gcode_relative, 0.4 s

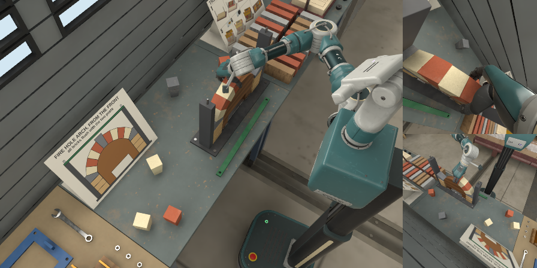R 506 -288 274, -24 -32 -91, 96 -20 -19, 71, tips 15 4 125, 24 89 125, 6 90 125, -10 41 63, -21 39 57. Base. Camera 227 582 1369, 22 -46 -86, -90 -44 1

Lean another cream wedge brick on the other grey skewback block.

G91 G1 X6.4 Y1.8 Z19.6 A-0.4 B-0.2 C-0.3 S70.0
M100 (ring) 0.0 0.1 1.3
M100 (little) -0.6 0.0 1.4
